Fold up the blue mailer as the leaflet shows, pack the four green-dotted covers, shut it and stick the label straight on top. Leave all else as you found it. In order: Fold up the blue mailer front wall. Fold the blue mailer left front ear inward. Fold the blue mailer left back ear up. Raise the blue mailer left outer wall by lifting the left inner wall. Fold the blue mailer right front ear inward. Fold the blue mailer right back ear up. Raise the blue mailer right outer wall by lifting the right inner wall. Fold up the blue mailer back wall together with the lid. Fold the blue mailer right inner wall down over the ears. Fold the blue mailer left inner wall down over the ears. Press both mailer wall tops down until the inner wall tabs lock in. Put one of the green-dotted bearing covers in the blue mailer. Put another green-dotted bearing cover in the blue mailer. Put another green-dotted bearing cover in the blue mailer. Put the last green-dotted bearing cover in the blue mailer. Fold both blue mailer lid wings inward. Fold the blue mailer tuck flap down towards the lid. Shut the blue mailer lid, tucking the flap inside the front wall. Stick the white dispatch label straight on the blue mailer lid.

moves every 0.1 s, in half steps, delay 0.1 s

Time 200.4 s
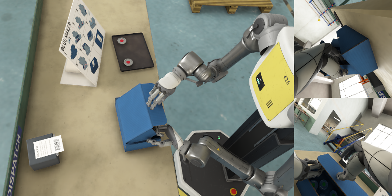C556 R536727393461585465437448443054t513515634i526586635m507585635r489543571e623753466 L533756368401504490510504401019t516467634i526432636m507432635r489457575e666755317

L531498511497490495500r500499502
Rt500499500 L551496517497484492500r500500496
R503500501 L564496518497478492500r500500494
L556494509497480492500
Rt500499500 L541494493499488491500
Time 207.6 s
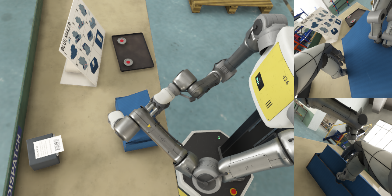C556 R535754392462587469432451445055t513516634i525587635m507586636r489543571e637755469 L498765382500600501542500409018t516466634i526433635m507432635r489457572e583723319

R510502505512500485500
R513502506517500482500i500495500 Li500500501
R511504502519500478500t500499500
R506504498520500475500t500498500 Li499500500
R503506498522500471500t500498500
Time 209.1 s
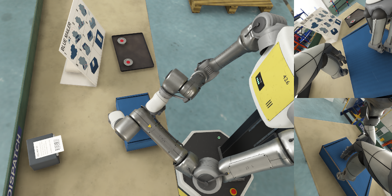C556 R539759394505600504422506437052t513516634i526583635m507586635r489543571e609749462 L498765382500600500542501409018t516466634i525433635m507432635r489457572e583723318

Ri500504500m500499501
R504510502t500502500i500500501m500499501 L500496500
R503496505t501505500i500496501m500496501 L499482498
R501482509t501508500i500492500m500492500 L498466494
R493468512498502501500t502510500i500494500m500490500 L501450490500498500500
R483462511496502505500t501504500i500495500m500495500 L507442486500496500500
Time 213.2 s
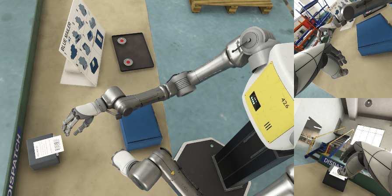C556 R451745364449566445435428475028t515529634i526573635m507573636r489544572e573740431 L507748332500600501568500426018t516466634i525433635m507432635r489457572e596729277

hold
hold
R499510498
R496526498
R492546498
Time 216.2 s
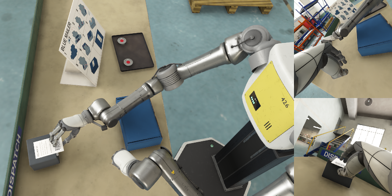C556 R435763359448565444435428476028t515529634i526573635m507573636r489544572e553723428 L507748332500600500568500426018t516466634i525433635m507432635r489457572e596729277

hold
hold
hold
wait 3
R507494500
hold
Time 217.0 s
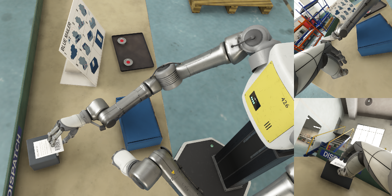C556 R434763359448565445435428476028t515529634i526573635m507573636r489544572e552721428 L507748332500600500568500426018t516466634i525433635m507432635r489457572e596729277

hold
R506496498
Rt500503500i500498500m500498500
Rt501506500i500495500m500495500
R506494498m500495500
R507490500t501505500i500495500m500494500
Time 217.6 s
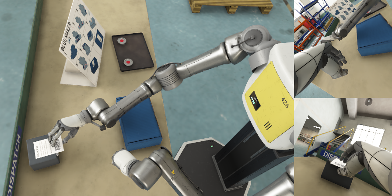C556 R434763359448565445435428476023t515531635i526571635m507571636r489544572e552722428 L507748332500600500568500426018t516466634i525433635m507432635r489457572e596729277

R507488500t501505500i500495500m500494500
R506488501t501505500i500495500m500494500
R507488500t501505500i500495500m500494500
R507490500t501505500i500495500m500494500
R507492500t501505500i500495500m500494500
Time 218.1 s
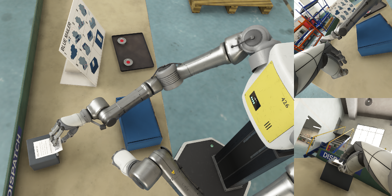C556 R434760359448565445435428476007t517539635i526563636m507562636r489544572e553723428 L507748332500600500568500426018t516466634i525433635m507432635r489457572e596729277

R506490498t501505500i500494500m500495500
R506492498t500502500i500497500m500498499
Rt501508496i499497498m500495496r500500499
R507494500t502516493i498495497m499491495r500500497
Rt502521491i498492496m499489494r500500497
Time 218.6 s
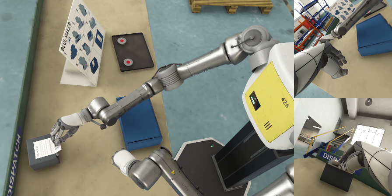C556 R435760359448565445435428476000t517543635i526557635m507557636r489544571e554724429 L507748332500600500568500426018t516466634i525433635m507432635r489457572e596729277

Rt502519492r500500497
R507488500t501518493r500500497
R507476500t501518493r500500497
R512456500t501518492r500500497
R517440504t501518492r500501497
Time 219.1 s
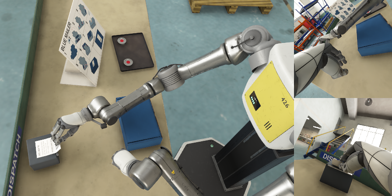C556 R435757359448565445435428476000t518545634i525557635m507556635r489544566e556725429 L507748332500600500568500426018t516466634i525433635m507432635r489457572e596729277

R525426505t501517493r500501497
R529422508t501517493r500501497
R535434506t501518493
R544450505499500503500t501518493r500501498
R560468504498498504500t501518493
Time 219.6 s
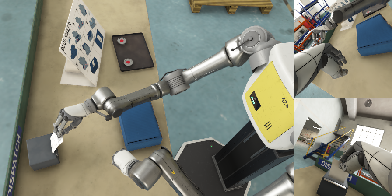C556 R441740360448566445435428476000t518545633i526557635m507556635r489545562e564733428 L507748332500600500568500426018t516466634i525433635m507432635r489457572e596729277

R576484503498498504500t501518493r500501499
R590496504497498507500t501518493
R602500503497498507500t501518493
R609504503497498507500t501518493
R611504502497496507500t501518492e594540506
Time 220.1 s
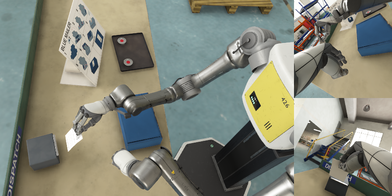C556 R462736362446562444438425477000t518545634i526557635m507556635r489546560e582746429 L507748332500600500568500426018t516466634i525433635m507432635r489457572e596729277

R610506501497496507500t501518492e595536508
R610504501497496507500t500518493
R610506501497496507500t500518493
R608504502496496505500t500518493
R605504501496496505500t500518493
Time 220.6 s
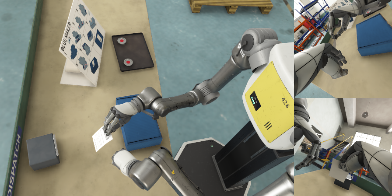C556 R491737363443558441443421477000t518545634i526557635m507556635r489546560e609755431 L507748332500600500568500426018t516466634i525433635m507432635r489457572e596729277

R600504500496496505500t500518493
R577504501496498505500t500518493
R549504499498498504500t500518493
R525502498t500518493
Rt500518493
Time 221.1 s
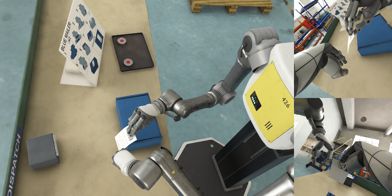C556 R513737363441554439447418479000t518545634i526557635m507556635r489546560e631757434 L507748332500600500568500426018t516466634i525433635m507432635r489457572e596729278

Rt500518493
R502500499t500518493
Rt500518492
Rt500518492
R500500500t500517493
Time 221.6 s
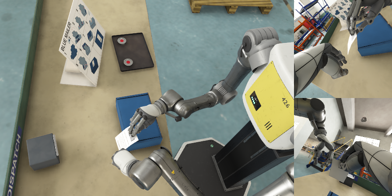C556 R514738363442554439447418478000t518545634i526557635m507556635r489546560e631757435 L507748332500600500568500426018t516466634i525433635m507432635r489457572e596729278

R498500501t500517493
Rt500517493
Rt500518493
Rt500518493
Rt500517493
Rt500518493 B498497496
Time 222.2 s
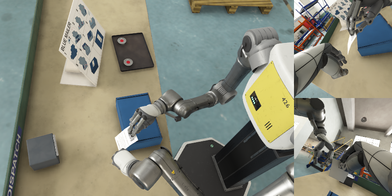C556 R513738363442554439447418478000t518545634i526557635m507556635r489546560e631757435 L507748332500600500568500426018t516466634i525433635m507432635r489457572e596729278

Rt499518493 B491487485
Rt499518493 B481474471
Rt499518493 B475466461
Rt499518492 B475465461
Rt499518492i498492497 B480472469
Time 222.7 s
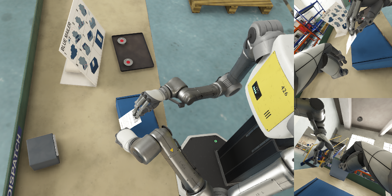C556 R519738390436554445445418483000t518545634i526557635m507556635r489546560e640757448 L509748360500600500561500420018t516466634i525433635m507432635r489457572e593729293

R498502489t499517492 B489485483
Rt499517493
Rt499517493
Rt499517493
R505496508t499518493
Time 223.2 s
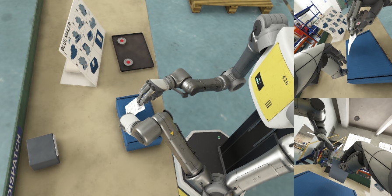C556 R521738400434554447445418485000t518545633i525557635m507556635r489546560e648757457 L511749371500600501557500418018t516466634i525433635m507432635r489457572e592729306

Rt499517493
Rt499517493
Rt499517493
Rt499517493
Rt499517493
